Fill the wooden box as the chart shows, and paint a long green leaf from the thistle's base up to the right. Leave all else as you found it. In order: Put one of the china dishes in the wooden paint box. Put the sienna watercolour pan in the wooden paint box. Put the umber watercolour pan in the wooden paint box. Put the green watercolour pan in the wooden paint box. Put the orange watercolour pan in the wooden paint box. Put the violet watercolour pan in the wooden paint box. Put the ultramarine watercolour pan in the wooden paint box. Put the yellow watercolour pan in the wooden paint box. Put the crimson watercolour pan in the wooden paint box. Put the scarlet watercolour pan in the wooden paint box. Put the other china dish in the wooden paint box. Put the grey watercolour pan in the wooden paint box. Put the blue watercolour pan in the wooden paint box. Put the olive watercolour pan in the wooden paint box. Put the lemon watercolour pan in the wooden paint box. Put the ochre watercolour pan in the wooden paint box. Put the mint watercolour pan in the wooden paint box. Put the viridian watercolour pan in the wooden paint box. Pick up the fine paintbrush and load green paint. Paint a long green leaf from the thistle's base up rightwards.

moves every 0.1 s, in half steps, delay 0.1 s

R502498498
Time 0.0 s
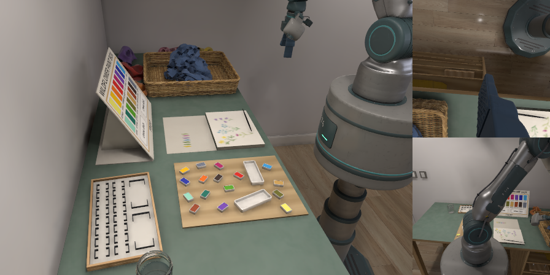C533 R595608583501600499497499400090e620470528

E501510
E502535
E504569
E506600
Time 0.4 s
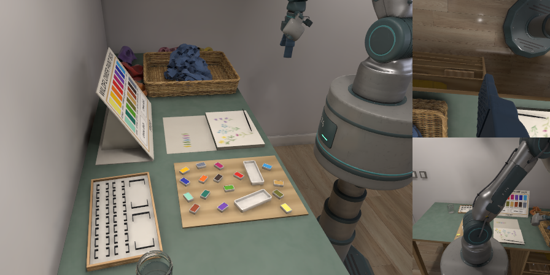C533 R595608583501600499497499400090e620470528

E507616
E507612
E506590
E504555
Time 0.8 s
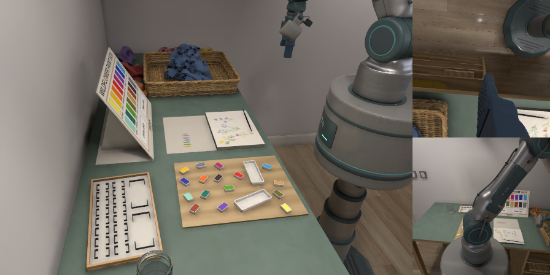C533 R595608583501600499497499400090e620470528

hold
hold
hold
hold
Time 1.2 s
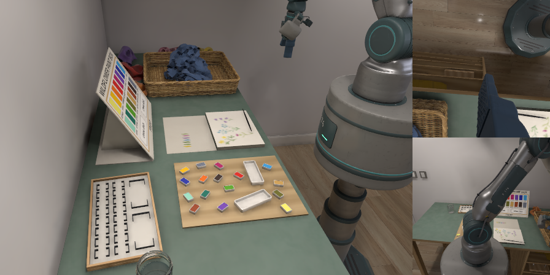C533 R595608583501600499497499400090e620470528

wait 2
R494486484498498498460
R481474467494496494460
R466460443488494488460
R454448425484490484465
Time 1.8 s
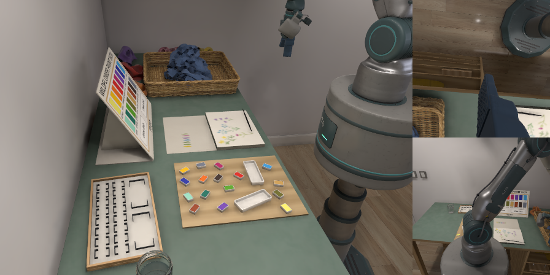C533 R593606580503600497499497400069e619469526

R445436414481490481500
R442432405482490478500
R442430403480490478500
R441430405480492478500
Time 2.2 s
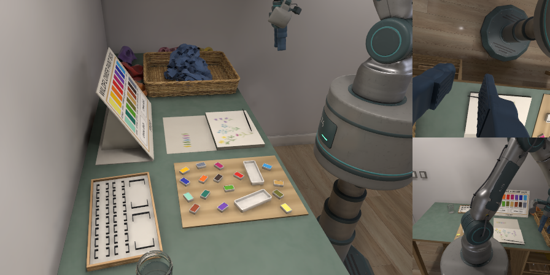C533 R581593563517598486504485401034e613466516

R442430406480492478500
R442430406480492478500
R445434410482494478500
R451440419484496480500
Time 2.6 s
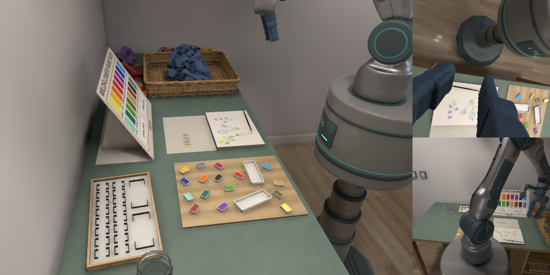C533 R568579543534591476507472404034e607466509

R465456439488498484500
R479472461492500490500
R493484480494500496500
hold
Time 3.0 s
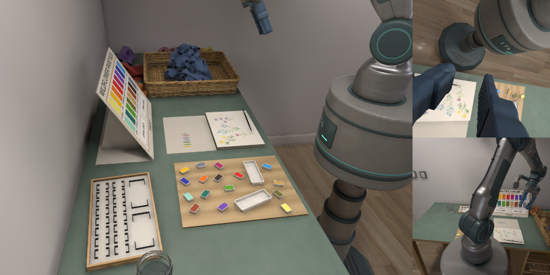C533 R560569530545584470505464407034e601467505

hold
hold
hold
hold
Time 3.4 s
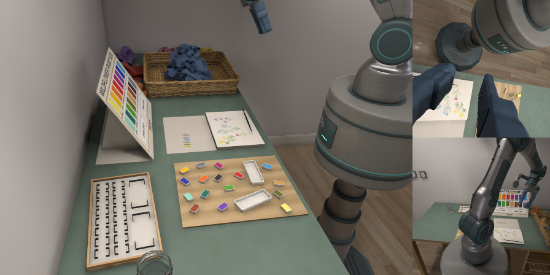C533 R559569530546583469505463407034e600468505

hold
R504496496
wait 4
R502504496e496508502
R502516496e496520500
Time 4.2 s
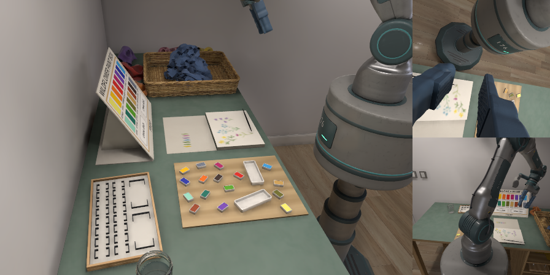C533 R559568530546583469505463407034e600467505

R502528498e496534502
R502540498e496542502
R502548498e494546504
R502548498e494546502
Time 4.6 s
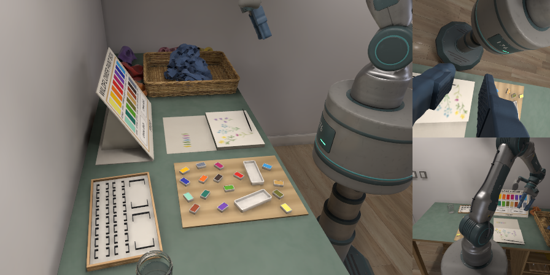C533 R559575530546583469505463407034e600473505

R502542498e496544502
R502538498e498542500
R502538496e498542500
R502540498e496544500
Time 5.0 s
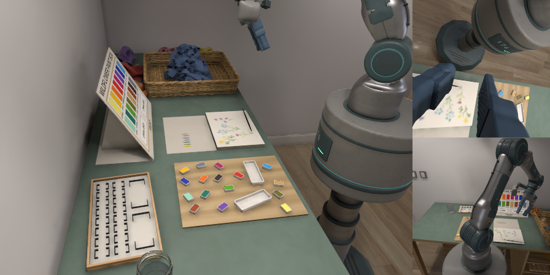C533 R559585530546583469505463407034e600483506

R502540498e498544502
R502538498e498544500
R502540498e498544500
R502540498e496544502
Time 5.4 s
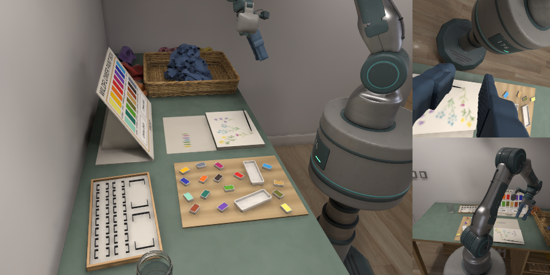C533 R559594529546583469505463407034e600492506

R502540498e496542502
R502536498e498540500
R502536496e498542500
R502532498e500542498
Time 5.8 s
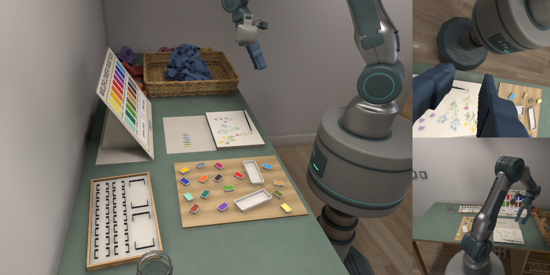C533 R559603530546583469505463407034e600501506

R502522498e502536498
R502508498e500520498
hold
hold
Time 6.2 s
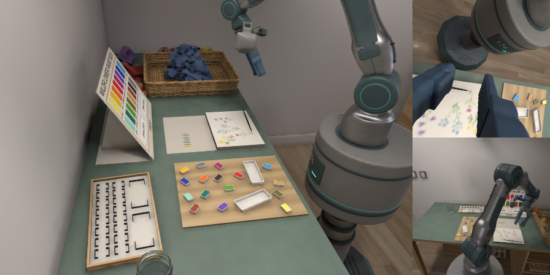C533 R559608529546583469505463407034e600507505

hold
hold
hold
B502505504
B506517511
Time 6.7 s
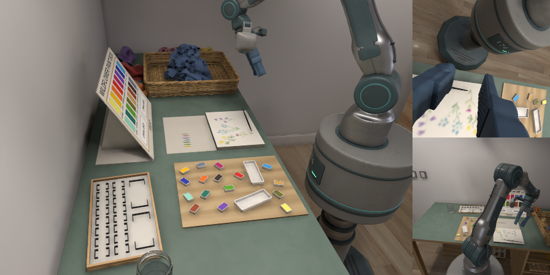C533 R559608529546583469505463407034e600507505

B511531519
B515542526
B518550532
R504498500 B520555535
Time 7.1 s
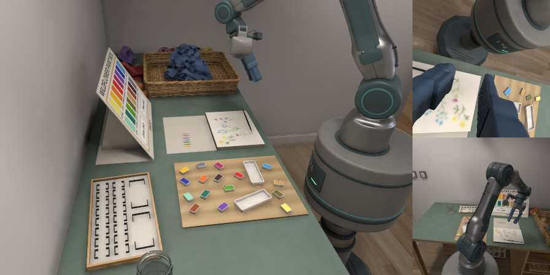C533 R552608513547583471510463408034e594507491

B520556536
B519553534
B516546530
B513536523
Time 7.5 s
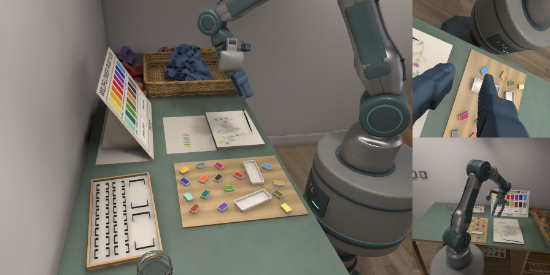C533 R542608483550583476518463409034e585507462

B508523514
hold
hold
hold
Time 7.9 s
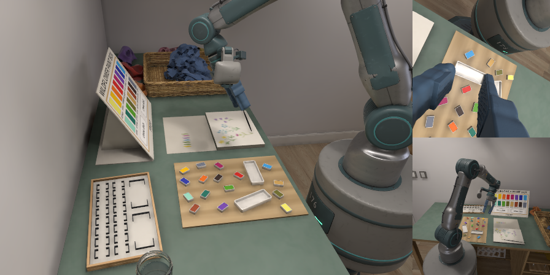C533 R537608463551584479524463410034e582507448

hold
hold
hold
hold
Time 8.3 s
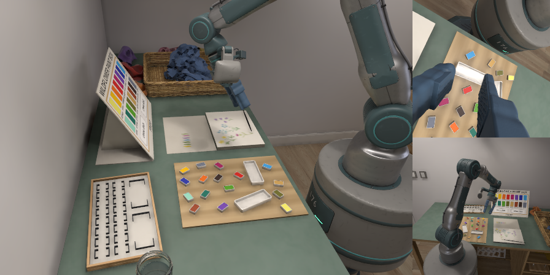C533 R537608464551583479524463410034e582507449

R490506491501492502478
R472514481503480507500
R449528466503466513500
R433538454503454518500
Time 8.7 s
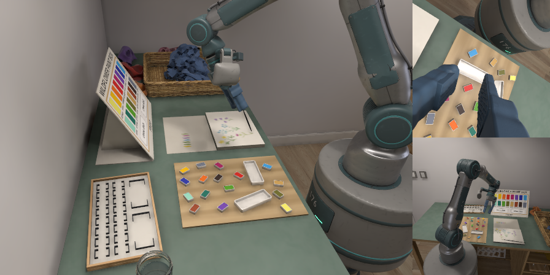C533 R534610463550585483531464412020e580508447

R418546446503446520500
R410550443500444522500
R407552442498442525500
R407552439495442525500
